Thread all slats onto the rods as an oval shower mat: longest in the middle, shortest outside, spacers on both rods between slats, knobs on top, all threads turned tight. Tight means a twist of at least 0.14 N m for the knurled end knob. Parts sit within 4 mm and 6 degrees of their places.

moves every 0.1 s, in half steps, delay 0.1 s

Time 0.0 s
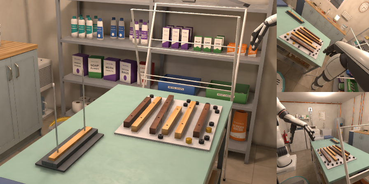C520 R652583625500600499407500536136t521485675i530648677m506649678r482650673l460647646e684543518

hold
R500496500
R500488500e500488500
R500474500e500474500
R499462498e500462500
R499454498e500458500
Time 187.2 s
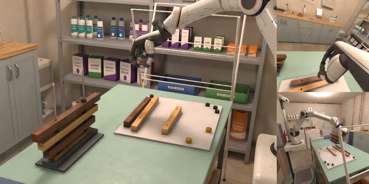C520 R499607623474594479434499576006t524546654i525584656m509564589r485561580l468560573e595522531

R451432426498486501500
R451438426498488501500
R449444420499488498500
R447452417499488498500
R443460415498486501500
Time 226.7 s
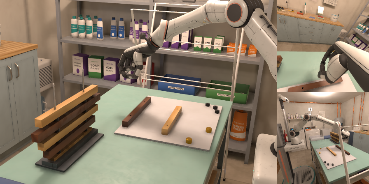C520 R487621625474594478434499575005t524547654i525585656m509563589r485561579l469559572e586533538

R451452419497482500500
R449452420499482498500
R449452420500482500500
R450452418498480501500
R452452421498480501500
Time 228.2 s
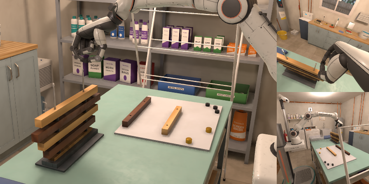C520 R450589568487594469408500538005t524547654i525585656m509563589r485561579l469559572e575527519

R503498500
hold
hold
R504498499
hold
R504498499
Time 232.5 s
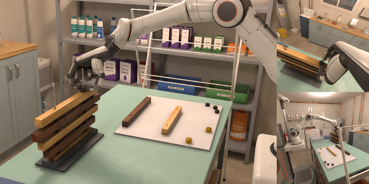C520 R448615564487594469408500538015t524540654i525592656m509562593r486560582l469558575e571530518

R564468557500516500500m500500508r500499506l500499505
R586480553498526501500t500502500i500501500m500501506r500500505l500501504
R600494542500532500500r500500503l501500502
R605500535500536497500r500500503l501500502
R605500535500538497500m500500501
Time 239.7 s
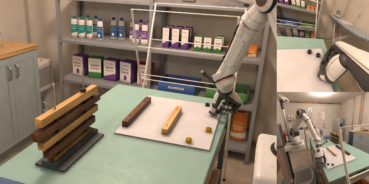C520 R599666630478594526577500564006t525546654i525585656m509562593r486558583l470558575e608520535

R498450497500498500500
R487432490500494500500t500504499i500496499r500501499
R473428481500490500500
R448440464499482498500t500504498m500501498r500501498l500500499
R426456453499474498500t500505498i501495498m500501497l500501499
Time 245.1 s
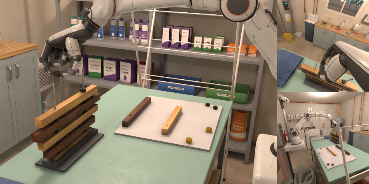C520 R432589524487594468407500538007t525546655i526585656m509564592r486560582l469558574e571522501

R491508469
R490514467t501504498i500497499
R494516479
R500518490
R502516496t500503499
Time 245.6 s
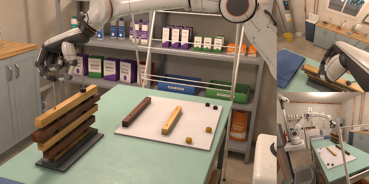C520 R430592518487594468407500538006t525546655i525585656m509564592r486560582l469558574e569523499

hold
hold
hold
hold
R501514502
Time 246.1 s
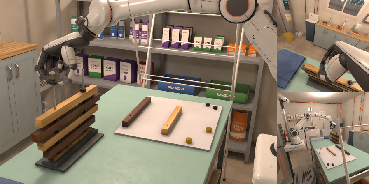C520 R430594517487594468407500538007t525546655i525585656m509564592r486560582l469558574e569523499

R501532502
R503554500
R503562500
R503566500500500500500
R503560500t500504498i501496498m500500499r500500499
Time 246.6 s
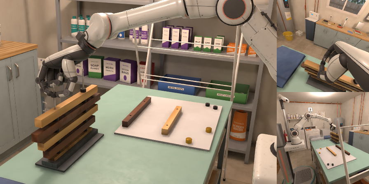C520 R430607517487594468407500538007t525546655i525585656m509564592r486560582l469558574e567525500

R503546500t500505498i501495498m500500498l500501499
R503530500t500506498i501494498r499501498
R503514500t500505498i501495498m500500498l500501498
Rt500503499i500497499m500500499l501500499
Rm500500501r500500501l501499501
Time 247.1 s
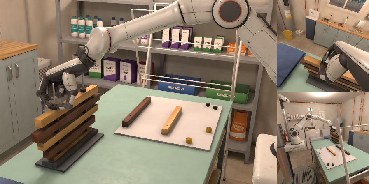C520 R430617517487594468407500537006t525546654i525585656m509564590r485561580l469559573e565527500

R503498500m500500502r500499501
Rt500502499i500498499
Rt500501500i500499500m500500499r500500499l500501499
Rt500499500i500501500r500501499
Rt500499500i500501500
Rt500498500i500502500
Rt500497500i500503500
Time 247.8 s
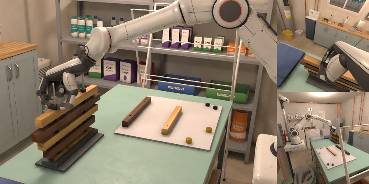C520 R430617518487594468407500538008t525545655i525586656m509563590r486561580l468559573e565527500

R502496503t500494500i499507500m500499502r500499502l501499501
R508480517t499495500i498509500m500499508r500497505l500499502
R519462531i499506500m500498510r500499504l501497505
R540450535i500501500m500500509r500498509l501497508
R555452529m500500507
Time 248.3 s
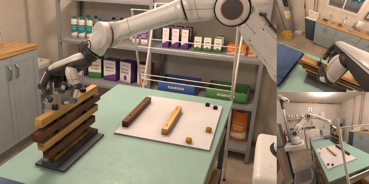C520 R433612522487594468407500538018t524539654i524596656m509561599r486559585l469557577e567526501

R554460509r500499506l501500505
R545474493m500500503r500500503
R526488491l501500502
R509496496
hold
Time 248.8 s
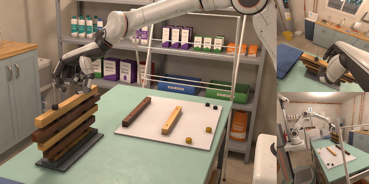C520 R443604523486594468407499538018t524539654i524594656m509562605r486557593l470556584e577517500

Rl500500501
hold
hold
Rt500499502i500502503m500500501
Rt500492511i499513514m499501516
Rt500476521i502532521m498513545
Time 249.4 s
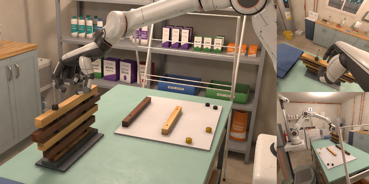C520 R443604523487594468407500538020t524538656i524596659m509562607r486557593l470555585e577517500

Rt501458518i504544515m498553564
Rt499461509i509535505m501582551
Rt497472499i504514500m502569522
Ri505506499m502534502
Rm501510499
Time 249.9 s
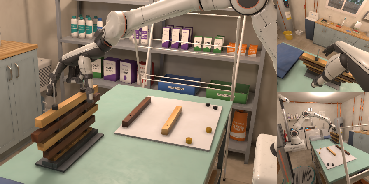C520 R443604523487594468407500538136t522487676i531646678m509644679r486557593l470555585e577517500

Rm500503500
hold
hold
R527498492502500499500t500511502i500495501m500495500
R556500487504500499500t500517502i500489501m500489500
R578508503509500498500t500516501i500490500m500488500
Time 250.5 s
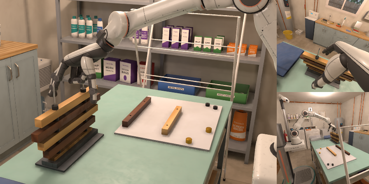C520 R447605522488594469407500538131t521491676i533642679m509646678r486557593l470555585e579516499

R586522527509500496500t500511500m500488500
R572534558508498494500t500511500i501493499m500488500
R555538582506498495500t500514500i501490500m500488500
R546542590506498495500t500513500i500489500m500488500
R546542590506500495500t500510500i500489500m500488500
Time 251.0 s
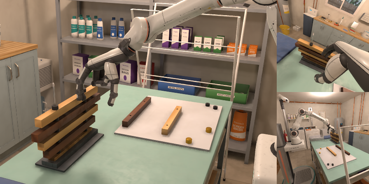C520 R465612536490597476407499537090t521514677i534627678m509625678r486557593l470555585e589510499

R546542590509500496500t500509500i500489500m500488500
R546542590509500496500t500508500i500489500m500488500
R544540590508500497500t500508500i500488500m500488500
R546540593509500498500t500508500i500488500m500488500
R545542592510500497500t500509500i500487500m500488500
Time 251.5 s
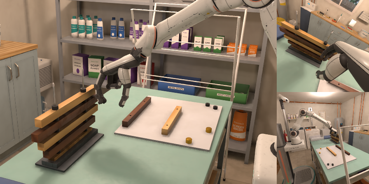C520 R477624561493598483407500536057t521528677i534608678m509605678r486557593l470555585e588514509

R544540590509500496500t500509500i500488500m500495500
R541538590508500497500t500503500i500494500m500495500
R543540593509500498500t500503500i500497500
R540540592510500497500t500502499i500497499m500498499
R538538592510500497500t500509498i499495498m500496498r500500497l501500497
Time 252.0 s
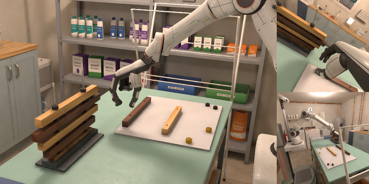C520 R489636587496599490407500535037t522536677i534595678m509595678r486557593l470555585e587520521

R536536590509500498500t500501500i500499500m500499500r500500501l501500500
R536538593509502498500t500504499i500499500m500497500r500500499l500500499
R534536590509502498500t501507498i500497499m500496499r500500496l500501497
R531532587510500497500t500498501i500502501m500502501r500500501l500500501
R525524569i500503501m500504501
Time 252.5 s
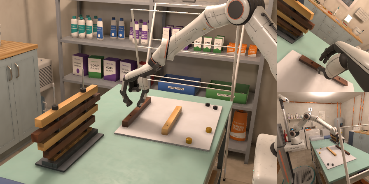C520 R499647613499600496406500535023t522545675i533590677m509590677r486557590l470556582e586530534

R517516545506500498500r500500503l500500502
R509506521m500501500l500500501
hold
R499496498
hold
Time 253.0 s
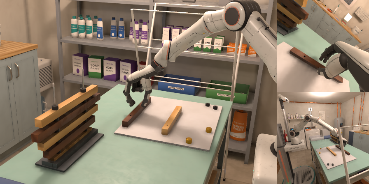C520 R502650622500600499406501535033t521539677i534594678m509594678r486557594l469555585e586536540

hold
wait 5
R502496496
R501496494
hold
hold
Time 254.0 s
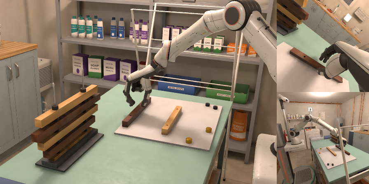C520 R502650622500600500406500535033t521539677i534594678m509594678r486557594l469555585e586536540

hold
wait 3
R501516502
R502534503
R502540503501502502500
R503530500501502502500
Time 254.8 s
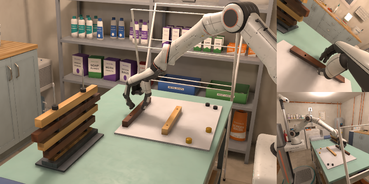C520 R502655622500600500406501535033t521539677i534594678m509594678r486557594l469555585e585538541

R502516496
hold
hold
hold
R502498499t500506500i500495500m500495500
hold
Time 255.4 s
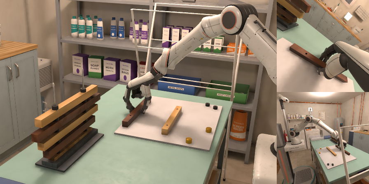C520 R502659622500600500407500536033t521539677i534594678m509594678r486557594l469555585e584540542

Rt500506500i500495500m500495500
Rt500505500i500495500m500495500
Rt500501500i500499500m500499500
Rt501513496i499494498m500495497r500500498l501500498
Rt502525491i498488496m499489495r500500496l501501496
Rt503534487i497484494m499485493r500500496
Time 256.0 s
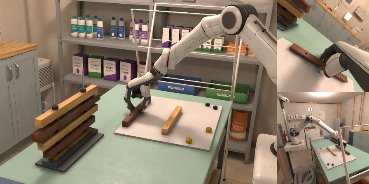C520 R502659622500600500407500536021t522546677i534588678m509588678r486557592l470556584e584540542

Rr500500496l501501496
Ri498483494m500484493r500500496l501501497
Rr500501496l501501497
Rr500501496l500501497
hold
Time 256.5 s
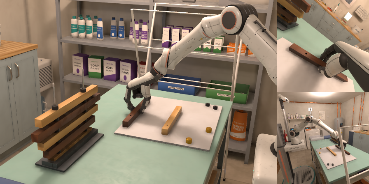C520 R502659622500600500407500536019t521547676i534588678m510588677r486558586l470557578e584540542

R500484497r500501496l500501497
R500458497
R498434494t504532488r499501497l500501497
R494418489
R485412477r499502498
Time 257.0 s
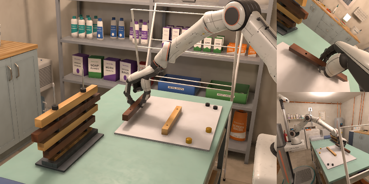C520 R502649621500600500407500536019t521547676i534588678m510588677r486559581l469559573e585536540

R471408462
R464408452
R461410449
R462410446
R462408446
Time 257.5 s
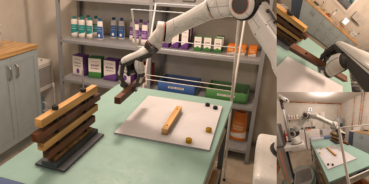C520 R493625611500600500407500536019t522547676i534588678m510588677r485560580l469559573e587525530

R461410449
R460408448
R460410448
R460410448
R462416446
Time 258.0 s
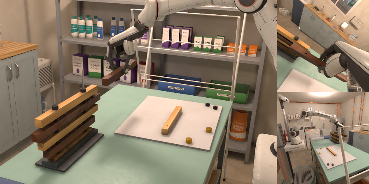C520 R481601597500600501407500536019t522547676i534588678m510588677r485560580l469559573e587519519

R459416443498502501500
R453422438
R449432433
R445442428
R445450424
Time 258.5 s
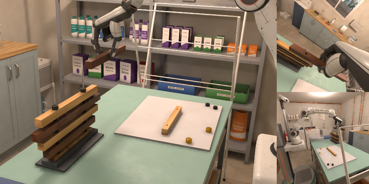C520 R468581581500600500407500538019t522547676i534588678m510588677r485560580l469559573e585517512

R441460419
R437472417500500500500
R437484417
R437490417
R437494417
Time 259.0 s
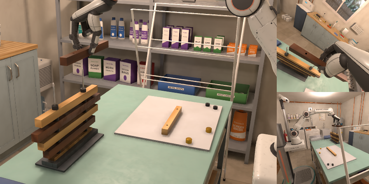C520 R450573559500600500407500538019t522547676i534588678m510588677r485560580l469559573e577520506

R438496419
R447498430
R463498448
R480498470t505532488i497483494r500501499
R494496489
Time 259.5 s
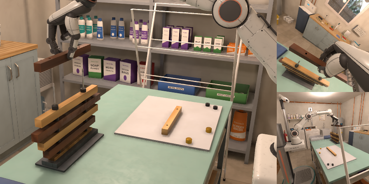C520 R436573540500600501407500538019t522547676i534588678m510588677r486560580l469559573e566527501

hold
hold
hold
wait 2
R504498502
hold
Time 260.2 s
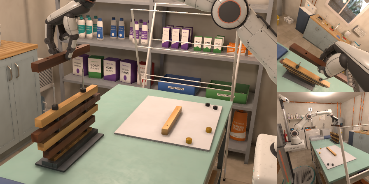C520 R435573540500600500407500538019t522547676i534588678m510588677r486561579l469559573e565528501

R504496502
hold
hold
hold
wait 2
R509512498501500502500
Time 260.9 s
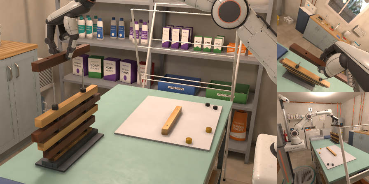C520 R435573540500600500407500538019t522547676i534588678m510588677r486561579l469559573e565528501

R515526496501500504500
R518534494502502506500
R516534495505502506500
R515532493504500505500
R512524496502500503500
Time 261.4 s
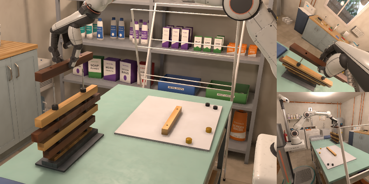C520 R438581539496600503408495538019t522547676i534588678m510588677r486561579l469559573e571521498

R510512500
hold
hold
R503498500
hold
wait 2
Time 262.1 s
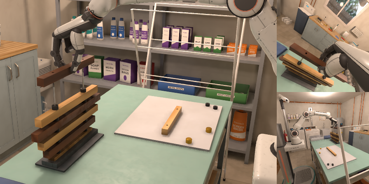C520 R439584538495600503408494538019t522547676i534588678m510588677r486561579l469559573e574519497

hold
R503504500501500504500
R504510499502500506500
R504514499501500504500
R503510498
R503506500
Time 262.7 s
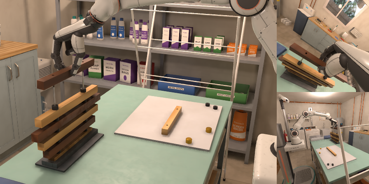C520 R439587538492600504408491538019t522547676i534588678m510588677r486561579l469559573e575518497

hold
hold
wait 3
R506502498
R509506498
R507508500
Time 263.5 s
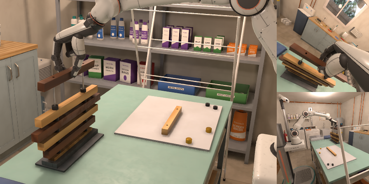C520 R439588538492600504408491538019t522547676i534588678m510588677r486561579l469559573e576518497

R504510499
R503510500
R503508500
R503502500
hold
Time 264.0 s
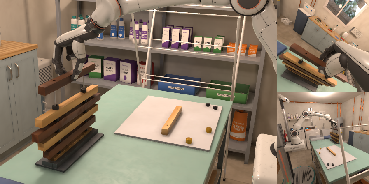C520 R440591538492600504408491538019t522547676i534588678m510588677r486561579l469559573e576518497

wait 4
R497508502498500494500
R494522505496500488500
R494538505496500491500
R500544503498500497500
R503540500
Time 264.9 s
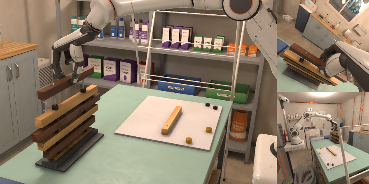C520 R439596539498600502408498538019t522547676i534588678m510588677r486561579l469559573e571522499

R503530500
R503526500
R503522500
hold
hold
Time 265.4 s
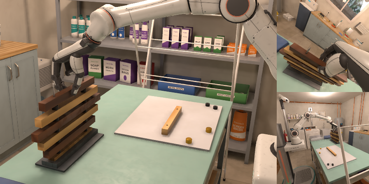C520 R439606539499600501408498538019t522547676i534588678m510588677r486561579l469559573e569523499

hold
R503498500
Rt503524492i498487496m498488496
Rt501508498i499495499m499496499
Rt500499500i500501500m501500500
Rt500499500i500501500m501501500
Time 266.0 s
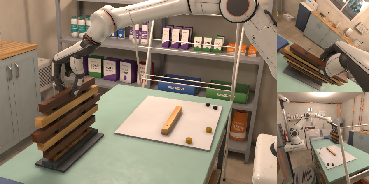C520 R439606539498600501408498538021t522546677i534588678m509588678r486561579l469559573e569523499

Rt500499500i500502500m500502500
Rt500499500i500502500m500502500
R502496499t500494499i500505499m500506499r500499502l500499502
R503478500t500491500i500507500m500508500l500500504
R509458498t499493500m499505500r500497508l500498504
R528448491i499502500r500498506l502496505
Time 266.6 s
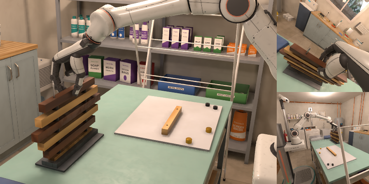C520 R439605539499600501408498538035t522539676i534595678m510596678r486560581l469559574e570523499

R548452481l501497505
R565456473r500500503l501500503
R571464474499500498500r500500503l501500503
R561472478r500500503
R543480484r500500503l500500503
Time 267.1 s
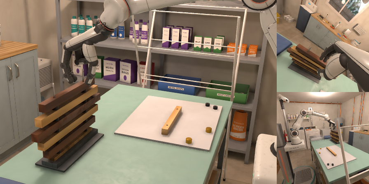C520 R452593533497600501408497538040t521535677i533597678m509597678r486558589l470556581e584512494

R522490493r500500503
Rl500500502
Rr500500502
R503498500
Ri500501500
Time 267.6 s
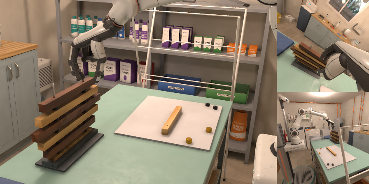C520 R457590531498600501408498538040t521535677i533597678m509597678r486558593l470555585e588509493

Rt500495501i500508502m500495497
Rt500480503i497523504m498476480
Rt500467502i493538501m499467456
Rt500458498i492539497m500475442
Rt500469496i492525495m502491454
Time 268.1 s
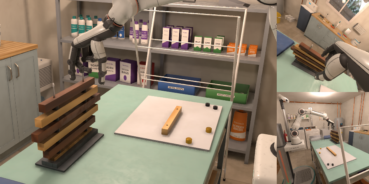C520 R457590531499600501408498538068t521508679i528630681m507566641r486558594l470555585e588509493

Ri494512496m501497480
Ri497504499m501499492
Rm500500496
hold
R508500504500502500500t500508501i500489502
